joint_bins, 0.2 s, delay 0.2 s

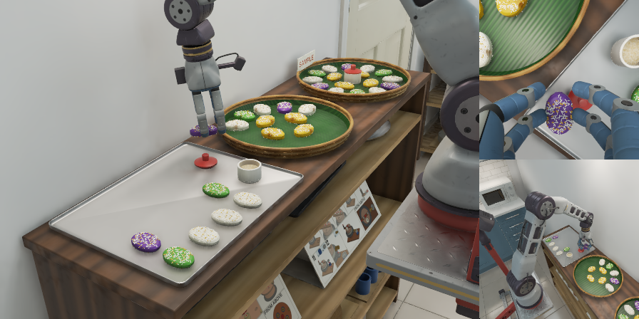R joints -10 28 105 -4 53 -119, 785 78 79, -9 -8 -99, -67 74 0, 31, tips 18 -23 147, 18 23 146, -18 23 146, -18 -23 146. Torso joints 418. Camera 139 914 544, 50 -73 -46, -83 -56 -3

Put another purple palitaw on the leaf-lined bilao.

142 128 135 122 118 100 61 128 128 128 128 128 128 128 128 128 128 128 128 128
